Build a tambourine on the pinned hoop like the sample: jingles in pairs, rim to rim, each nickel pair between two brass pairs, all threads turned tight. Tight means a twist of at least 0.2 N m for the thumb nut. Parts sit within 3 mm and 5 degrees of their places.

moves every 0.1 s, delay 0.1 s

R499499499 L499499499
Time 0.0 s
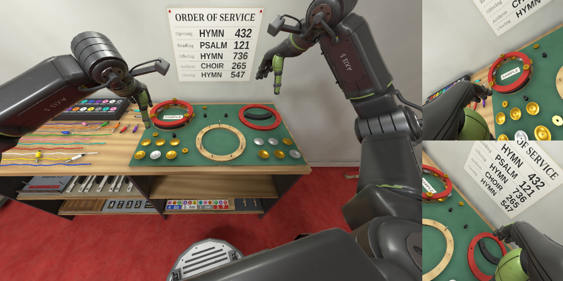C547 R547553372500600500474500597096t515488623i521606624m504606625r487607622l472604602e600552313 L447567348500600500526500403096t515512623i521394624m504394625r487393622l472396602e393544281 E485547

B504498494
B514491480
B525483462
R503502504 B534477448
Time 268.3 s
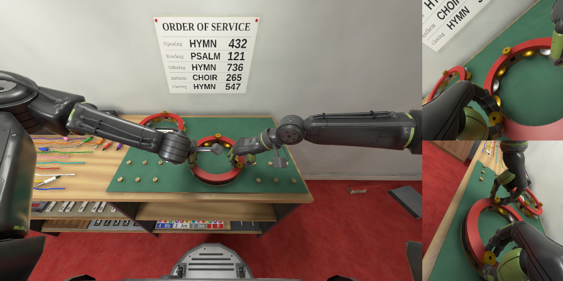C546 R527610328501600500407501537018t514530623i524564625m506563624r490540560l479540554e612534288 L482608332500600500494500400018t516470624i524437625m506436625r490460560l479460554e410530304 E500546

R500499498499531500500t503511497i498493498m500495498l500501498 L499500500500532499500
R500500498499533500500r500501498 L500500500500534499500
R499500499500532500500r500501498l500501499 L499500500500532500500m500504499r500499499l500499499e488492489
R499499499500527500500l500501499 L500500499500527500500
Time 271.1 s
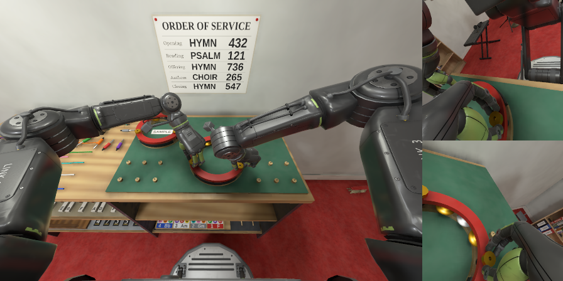C546 R527609328500600499577500564022t514528624i524566625m506565625r490543556l478542551e576529309 L482608332499600499420500560023t514472624i524435625m506433625r490458556l478458551e406550305 E500546

R500498499500456500500r500499504 L501499499501455500500t501504500m500497500r500501504l501502503
R501498499501460501500r501497505l501498506 L501499499500458500500t500503500r500501507l501502504e483477485
R501499499501464501500r500498505 L501499499500462500500l500501505
R501499499501469500500r500500504l500500503e526499483 L501498499500467500500r500500504e497473493
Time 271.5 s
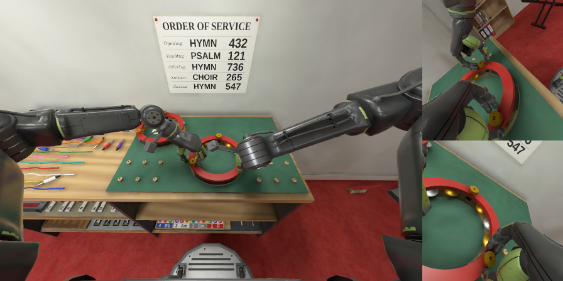C546 R527609328500600499527501596032t514523624i524570625m506571625r490542559l478541554e592526303 L482608332500600499400500502032t515476624i524430625m506429625r490459560l479460554e395543297 E500546

R500499499501472500500r500501503l500500502 L501499499500470500500l500500503
R500498499500473500500r500500502 L500499499500471500500r500500502e501490498
R501499499500472500500 L500499499500470500500
R500499500501471501500r500499501l501500501e516497484 L500499500500469500500
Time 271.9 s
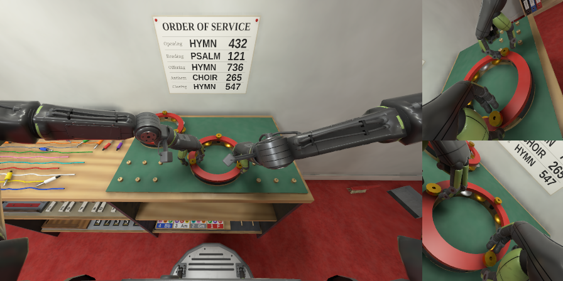C546 R527609328501600499474501597033t514523624i524571625m506572625r490541565l478539559e602526295 L482608332500600499413499450033t515477624i524429625m506429625r490459565l478461559e394534294 E500546

R500499500500471501500r500500501 L501498500501469500500
R500498499500474500500 L501499500501472500500
R499498499501478500500 L500499500501476500500
R499499499501480500500 L500499499500479500500
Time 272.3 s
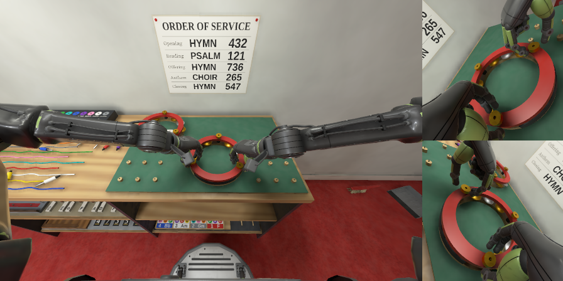C546 R527609328501600499436501577033t514523624i524571625m506572625r490540566l479539559e607523290 L482608332501600499444500417033t515477624i524429625m506429625r490459566l478461559e396536296 E500546

R500499499500481500500 L500499499500480500500
R500499499500481500500 L500499499500481500500
R500499501501482500500e490488502 L500499499500482500500
R499499501501484500500 L500499499500483500500
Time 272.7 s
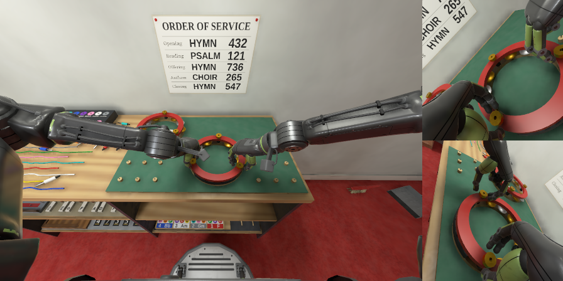C546 R527609328501600499416501555033t514523624i524571625m506572625r490540566l479539559e602515289 L482608332501600500472500404033t515477624i524429625m506429625r490459566l478461559e400538300 E500546

R500499499501485500500 L500499499500483500500
R501499499501484500500e522537499 L500499499500484501500
R501499499500484500500 L501499499500484501500
R500499499500484500500e511532502 L500499499500483500500
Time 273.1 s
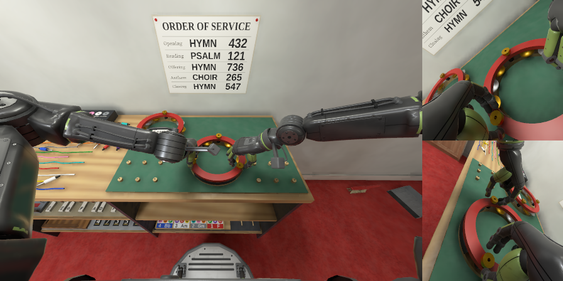C546 R527609328501600501406501533033t514523624i524571625m506572625r490540566l479539559e608525289 L482608332501600500497500400033t515477624i524429625m506429625r490459566l478461559e406538304 E500546

R499499499501476500500e508537504 L499499499500475500500
R500500499501464499500 L499499499500464501500e535503515
R501500500500457499500 L501500499500456501500e541503515
R499499500500454500500 L501499499500452500500e544490511
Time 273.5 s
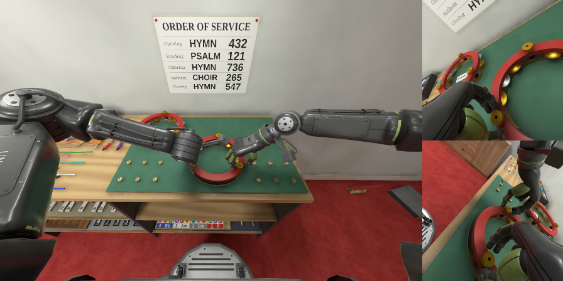C546 R527609328501600500400501495033t514523624i524571625m506572625r490540566l479539559e610539292 L482608332501600500537499407033t515477624i524429625m506429625r490459566l478461559e417539309 E500546

R499499498501463500500 L500499498501462500500e536483506
R499498498501482500500 L499497499501482501500
hold
hold
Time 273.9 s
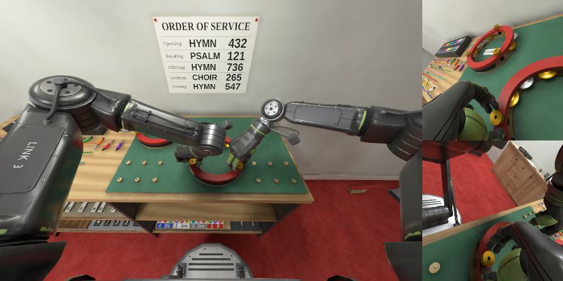C546 R527609328500600501415500447033t514523624i524571625m506572625r490540566l479539559e603544298 L482608331500600501579500438033t515477624i524429625m506429625r490459566l478461559e430535312 E500546

hold
R500500500500501500500t501510500i500489500m501489500 L501500500500501500500t500489500i500510500m501511500
R500501500 L501501501500503500500
R500501499500501500500t500510500i499492500m500490500 L501501500499506500500t500490500i500508500m500507500
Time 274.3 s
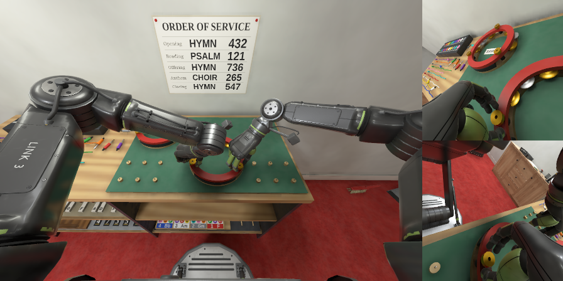C546 R527609328500600501415500447028t515525624i524568625m506569625r490540566l479539559e603544299 L483608332500600500578500438028t515475624i524432625m506432625r490459566l478461559e431535312 E500546

R500500499500502500500t500499500i499498499m500501500 L500500499500512499500t501500499i499498500m500499499
R500500499500505500500t501505498i499496498m500499499r500500499l500500499 L500500500500528499500t501495498i499500499m500502498r500500497l501499498e482493494
R500500499500512500500t502511497i499494498m500496498r500500497l500500497 L500501500500543500500t501490496i499503498m500505497
R500500499500529500500t502514496i499492498m499494498 L499500499500548500500t500491497m500504498r500500497l501500497e461491486
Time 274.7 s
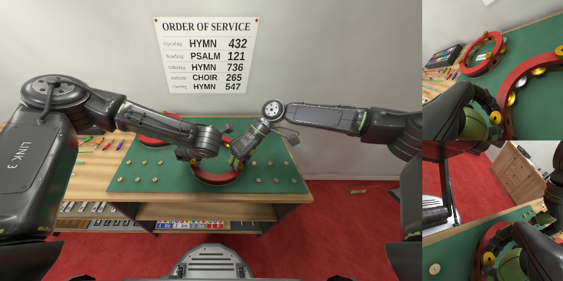C546 R527609328500600500413500451020t514528624i524563625m507563625r490540566l479539559e604544298 L483608332500600500562500421021t516471624i523435625m506435625r490459565l479461559e426534311 E500546

R499500499500543500500r500500497l501500497 L498499499500547499500t499491497m500504498r500500497l500500498
R499499499499542500500t503514496i498492498m500494498r500500497e517483481 L499499500500541499500l500500498
R499499499499535501500r500500497l501501498e506474488 L499499500500533500500t499489497i500504499m499506498r500500497l500500498
R499500499500532500500r500500497l500500498 L499499500500529500500l501499498
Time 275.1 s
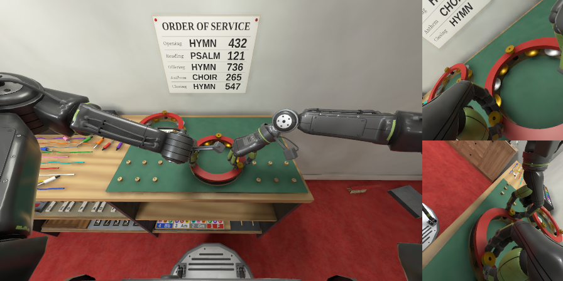C546 R527609328501600500400501502018t513529624i524563625m506562625r490540562l479540556e611539291 L483608332500600499498499400019t516470623i523436624m507435624r490459561l479460555e410531305 E500546

R499499498500530500500l500500498 L499499500500527499500r500499497l500499498
R499499497499526500500r500501497l500500498e497484497 L499499501500525499500m500505499l500499498e482498488
R499500497499524500500e503502498 L499499501500523499500
R500500498499525500500e507516499 L499499500500523499500t498489497r500499498l500499498
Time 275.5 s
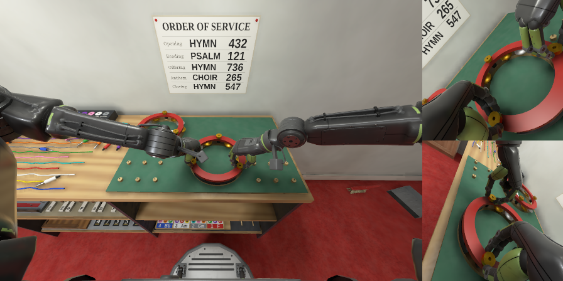C546 R527610328501600500411501545018t514529624i524563626m507562625r490540559l479540553e610528288 L483608332500600499457499410019t516470623i524437624m506436624r490459558l479459553e401531299 E500546

R500500499499525500500r499501499l500501499e506522501 L500500500500523500500
R500500499500525500500e504526503 L500500499500522500500e500487495
R500500499500525500500e501524505 L500499499500522499500
R500500500499525500500t505513497r500501499l500501499 L500500500499522500500t499490498i499502500r499499499
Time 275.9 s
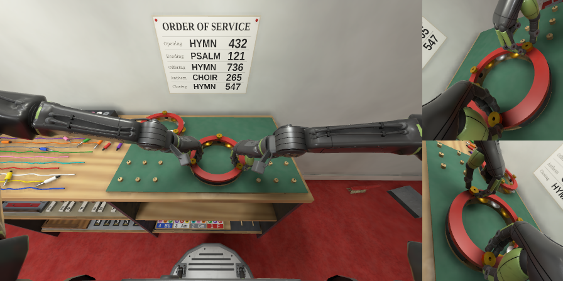C546 R527610328500600500433500575018t513529624i524563626m507562625r490542557l478541552e613536288 L483608332499600500429499430018t515470623i524438624m506436625r490458556l478458551e399527296 E500546

R500500500500525499500 L500500500500522500500t499492498i499501500m501503499e502496500
R500500500500525499500 L500500500500523500500t499490498m501504499e492517501
R500500500499526500500 L500500500500524499500t499488497i500502500e486535502
R500500500499527499500 L500500500499524499500t499487496i500502499e488540503
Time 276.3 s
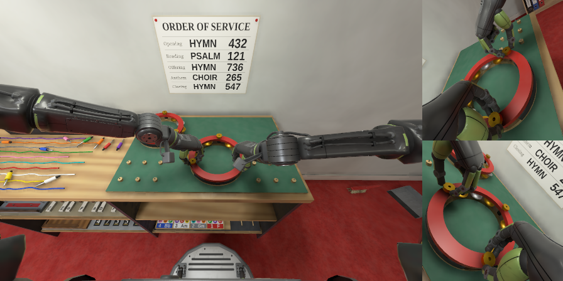C546 R527609328500600500465500594018t515529624i524563626m507562625r490542556l478542551e609540293 L482608333499600500410499457019t515471624i523438624m507436625r490457556l478458551e398527296 E500546

R500501499499527499500 L500500500499525500500e493541504
R500501499499536499500 L500500499500534500500e500544507
R500501500499547499500 L500500499500543500500
R500502500499552499500 L500500500499548500500m499505498
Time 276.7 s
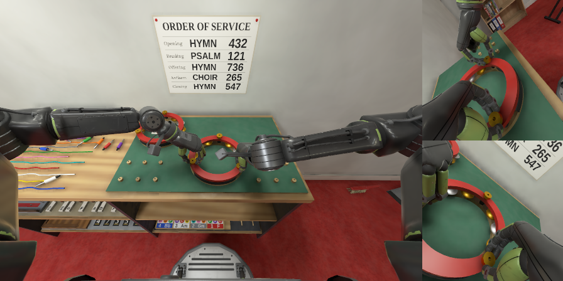C546 R527609328499600500510500599018t515529624i524563626m507562625r490542556l478542551e600541301 L482608333499600500400499498019t515470624i523437624m507436625r490457556l478458551e395544298 E500546

R500502499499554500500e453496523 L501500499499550500500
R500502499498554500500e450476517 L501500499499551500500
R500502499498552499500e453468510 L501500499499549500500
R500501499499536499500e468477504 L502499499499533500500
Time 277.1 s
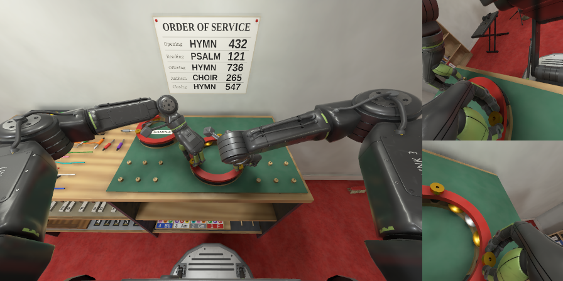C546 R527610328499600500578501563018t514528624i524562625m506561625r490542556l478542551e580538311 L482609333499600501425499566019t516470623i523437624m506436625r490457556l478458551e408552306 E500546

R500501499499515499500 L502499499499513500500t497489497i499503499
hold
hold
R500500500499498500500t503509498i500496499m500497499 L502498498500498501500t498493498i500502500m500503499
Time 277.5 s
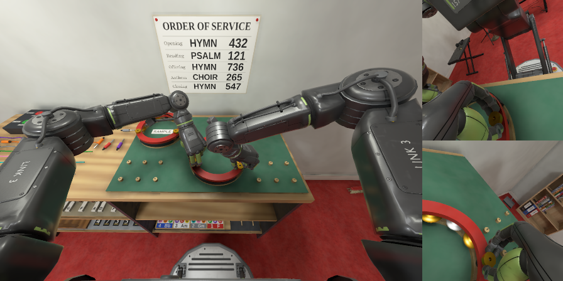C546 R528609328500600501594500535018t514529624i524562625m506562625r490542556l478542551e572531312 L482608333500600500447500585019t515470624i523437624m506436625r490457556l478458551e415552309 E500546

R500499500499493500500t500501500i500499500m500499500 L502497498499493501500t500499500i500501500m500501500
R500499500499477500500t500498500i500502500m500502500 L502497498499477501500t500502500i500498500m500498500
R500499499499460500500t500496500i499503500m500504500e520490492 L501498498500460501500t500503500i500496500m500496500e468496485
R500499498500453500500t500494500i500508500m500508500r500499501l500499501 L500499498500453501500t500503500i500495500m500495500
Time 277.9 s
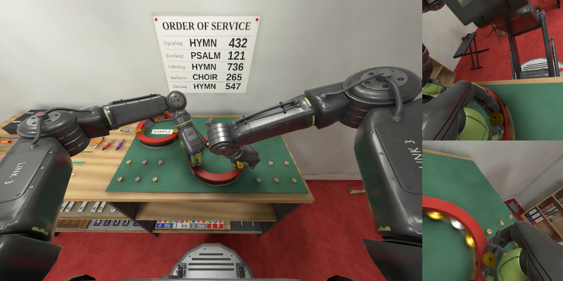C546 R527609328500600500587500550021t514527625i524563626m506563625r490542556l478542551e574530310 L482608333499600500433500575022t516472624i523436624m506435625r490457556l478458551e411552307 E500546

R500498498501451500500t501494500m500508500r500497503 L500498498500452500500m500497500e466490479
R500498498501452500500t501498500m500505500r500499506l501498505 L501499498501453500500t500502500m500498500r500501502l500501501
R501498499501454500500r500499505l501499503e539496479 L501499499501455500500t500502500i500498500m500498500r500502506l501502505e480477482
R501499499501461500500l501499505 L502499499500461500500t500502500i500498501r500501504l500501504
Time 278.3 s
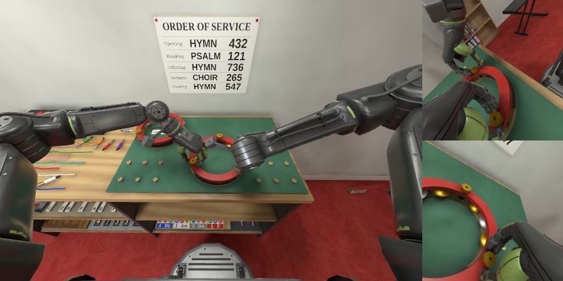C546 R527609328501600499531500595035t514521624i524571626m506571625r490540559l478540553e588527304 L482608333499600499401499512029t515475624i523431624m506430625r490458556l478458551e397548299 E500546

R501498499500468501500r500500502l500499504 L502498499500467499500t500502500r501502504l501502504
R501499500500471501500r500500502l500499504e525500482 L501498499500470499500r500501505l501502503e500478494
R500499500501470500500r500500502l500500502 L500499499500470500500l501501503e501487498
R500498499501470500500r500500502 L500499498500470501500r500499503e499502500
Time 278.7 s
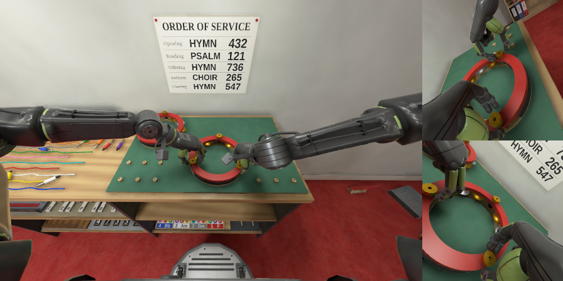C546 R527609328501600499478501598034t514522624i524571626m507572625r490540563l478539559e601527296 L483608333500600499408500460033t515477624i523429625m506429625r490460563l479461557e394537295 E500546

R500498499500471501500r500500502 L500499499500469500500l500500501
R500499500500473501500 L500499500501471500500r500500501l500500501
R500499500501477500500 L500498501501477500500
R499499499501480500500 L500498500500480500500
